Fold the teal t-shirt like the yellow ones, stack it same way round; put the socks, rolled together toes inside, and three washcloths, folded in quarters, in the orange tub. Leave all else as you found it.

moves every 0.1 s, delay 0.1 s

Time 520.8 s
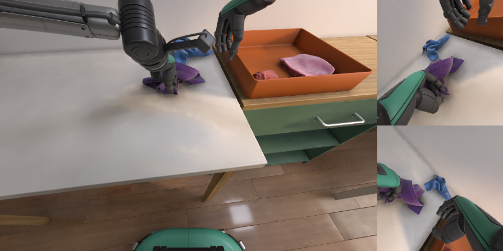C554 R526542352500600500462500593030t515524624i521569625m504569625r488570621l472572609e599522280 L486564338500600500500500400000t516455620i524443624m505445623r490458557l478458551e409499279 E500532

Lt503478489i497515494m500512494
Li497516494m500513494
L500503498
hold
Lt502476488i496516493m498514493
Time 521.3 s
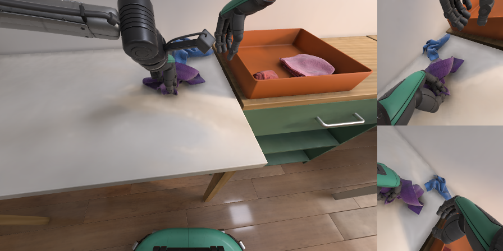C554 R526542352500600500462500593030t515524624i521569625m504569625r488570621l472572609e599522280 L486564338500600501500501400000t517456621i524444625m508446624r490457556l478458551e409499279 E500532

L500503499
hold
Lt502475487i496517493
hold
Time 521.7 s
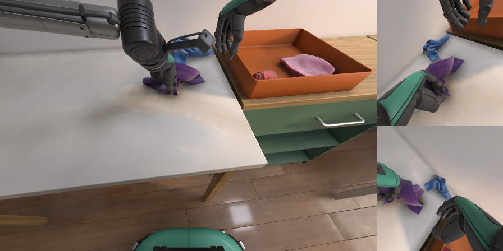C554 R526542352500600500462500593030t515524624i521569625m504569625r488570621l472572609e599522280 L486564338500600500500500400000t518456621i525444625m509446624r490457556l478458551e409499279 E500532

hold
Lm496515492
L500500500500500500500t501474487i493515494
L500497500500501500500
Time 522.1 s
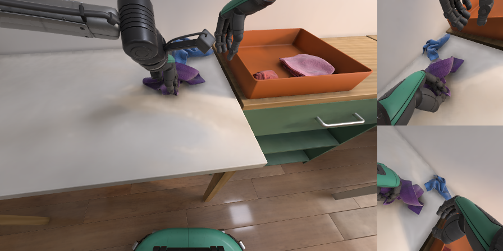C554 R526542352500600500462500593030t515524624i521569625m504569625r488570621l472572609e599522280 L486564338500600500500500400000t518456621i527446624m507446624r490457556l478458551e409499279 E500532

L499494499501502500500
L499490499502503500500t503474486i495517493m499515492
L498485499503504500500i496517492
L497482499505506500500
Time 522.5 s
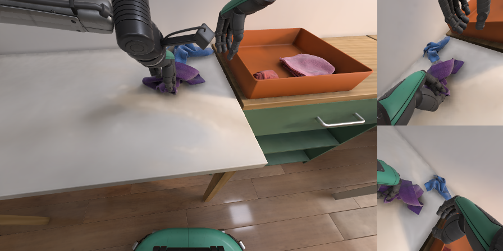C554 R526542352500600500462500593030t515524624i521569625m504569625r488570621l472572609e599522280 L486561338500600502498502400000t516456622i524445625m505447624r490457556l478458551e408498278 E500532

L496480500506507500500t504473486
L495481502506508499500
L494483503506508499500
L493484503506507499500i493517493
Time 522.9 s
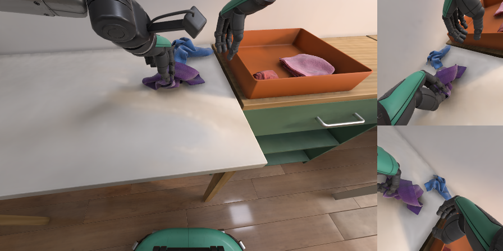C554 R526542352500600500462500593030t515524624i521569625m504569625r488570621l472572609e599522280 L484553339502599511486511402000t517455622i527445625m504451623r490457556l478458551e403497274 E500532

L494487503505506499500
L496491502503504500500
Li496519491
hold
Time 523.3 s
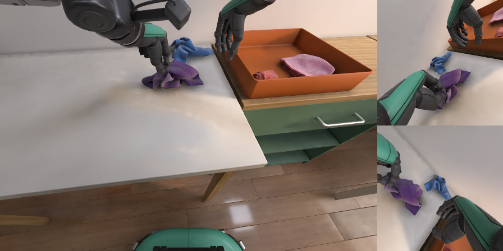C554 R526542352500600500462500593030t515524624i521569625m504569625r488570621l472572609e599522280 L482548340503599516479517404000t516454622i523444626m504451623r490457556l478458551e399497270 E500532

hold
hold
L498492500502501499500
L497484501503503498500
L496479502504504498500e491503493
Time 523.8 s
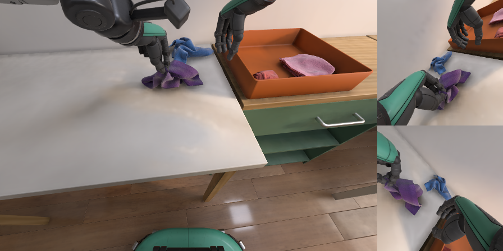C554 R526542352500600500462500593030t515524624i521569625m504569625r488570621l472572609e599522280 L482547340503598517479518404000t516454622i524444626m504451623r490457556l478458551e398497269 E500532

L495478503505505499500
L494476503505505499500
L494473504506505498500
L493471505506506498500
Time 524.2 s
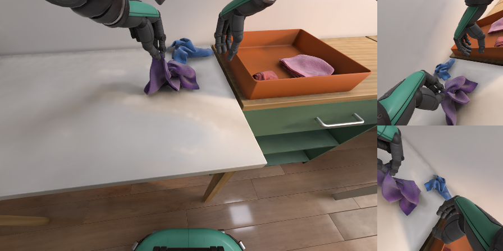C553 R526543352500600500462500593030t515524624i521569625m504569625r488570621l472572609e599522280 L480539342506597523473524407000t517454622i524444626m504451623r490457556l478458551e394498266 E500532

L492470505506506497500
L491468506507506497500
L490467507507506497500
L489467508506506497500e493505493
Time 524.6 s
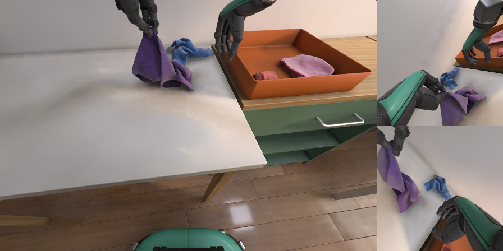C554 R526543352500600500462500593030t515524624i521569625m504569625r488570621l472572609e599522280 L477525344513594531466534412000t517454622i524444626m504451623r490457556l478458551e391498261 E500532

L488467509506506497500
L487467510506505497500
L487465511507505497500
L486468511507505497500
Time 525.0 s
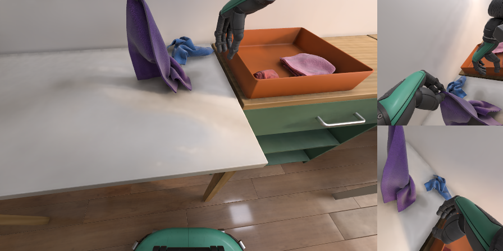C554 R526542351500600500462500593030t515524624i521569625m504569625r488570621l472572609e599522280 L472510348520590538460543419000t517454622i524444626m504451623r490457556l478458551e388498258 E500532

L485470512506506497500
L484472513506506496500
L484474514506505496500
L483475513506504496500
